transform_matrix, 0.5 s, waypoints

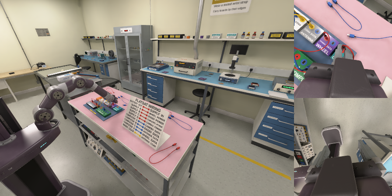R 309 -272 217, 0 0 -100, 0 -100 0, 94. L 234 767 108, -11 70 -71, 99 13 -2, 11. Base. Camera 978 -208 773, -32 82 -47, 94 34 -3
right matrix: 1.000 0.000 -0.001 0.309 0.000 -1.000 0.000 -0.272 -0.001 0.000 -1.000 0.217; gripper: 0.094
left matrix: -0.074 0.992 -0.105 0.234 0.706 0.126 0.697 0.767 0.704 -0.023 -0.709 0.108; gripper: 0.011
base: 0.000 0.000 0.000

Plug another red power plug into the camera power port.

right matrix: 1.000 0.000 -0.001 0.309 0.000 -1.000 -0.001 -0.273 -0.001 0.001 -1.000 0.217
left matrix: -0.089 0.990 -0.105 0.235 0.706 0.137 0.695 0.767 0.703 -0.012 -0.711 0.086; gripper: 0.000
